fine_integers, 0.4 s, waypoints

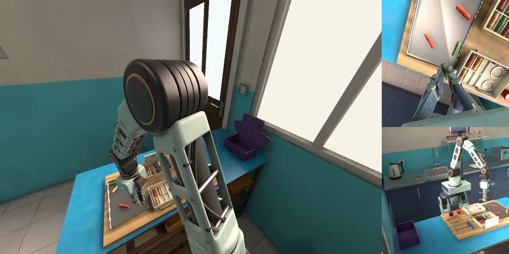R 399 133 103, 0 1 -100, 62 -78 -1, 12. Base. Camera -1 90 687, 75 -42 -51, -49 -87 0
39949,13318,10309,-29605,-10275,13,1213,0,0,0

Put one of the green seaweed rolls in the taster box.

39548,8907,10290,-30800,-5954,91,1194,-1,7,0
